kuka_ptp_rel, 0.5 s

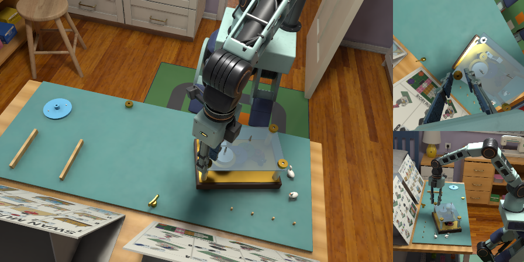R joints -22 38 -38 92 26 60 90, 559 -37 133, 0 0 -100, -92 39 0, 36. Torso joints 280. Base. Camera 980 -31 772, -61 -7 -79, -22 97 9

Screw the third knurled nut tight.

PTP_REL {A1 9.83, A2 -3.26, A3 14.59, A4 -0.11, A5 -10.67, A6 -2.24, A7 -55.12}
